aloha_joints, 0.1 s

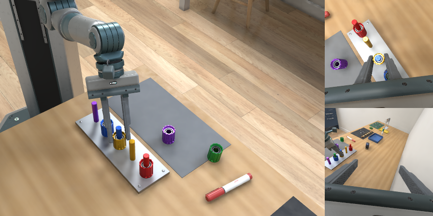R joints 22 -4 -13 117 46 -91 142, 587 66 341, 34 81 -47, 94 -33 11, 128. L joints -2 -10 41 120 2 -87 161, 419 455 45, 40 17 -90, 40 -92 0, 34. Torso joints 895. Camera 1091 669 839, -71 -11 -70, -17 98 2
[-0.037, -0.176, 0.719, 2.098, 0.040, -1.525, 2.809, 0.27, 0.390, -0.063, -0.223, 2.049, 0.810, -1.581, 2.478, 1.00, 0.895]

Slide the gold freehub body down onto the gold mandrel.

[-0.033, -0.174, 0.719, 2.118, 0.038, -1.549, 2.810, 0.00, 0.390, -0.063, -0.223, 2.049, 0.809, -1.581, 2.478, 1.00, 0.896]
